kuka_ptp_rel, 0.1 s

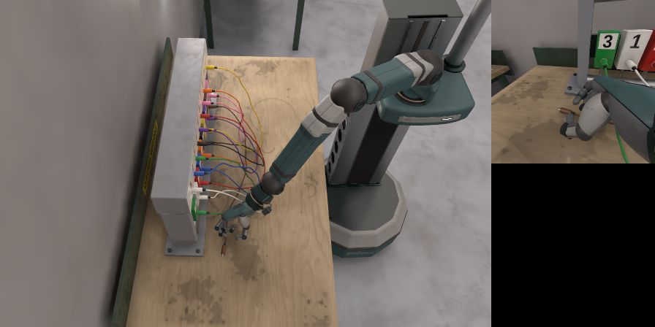R joints 59 71 72 -17 56, 476 -633 49, 66 -13 -74, -19 -98 0, 13, tips 17 27 107, 17 67 108, 6 43 74. Torso joints 703. Base. Camera 1010 -610 1340, -54 2 -84, 4 100 0

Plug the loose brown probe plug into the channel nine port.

PTP_REL {A1 -0.01, A2 0.01, A3 0.03, A4 -0.13, A5 -0.22}
GRIP(12.9)
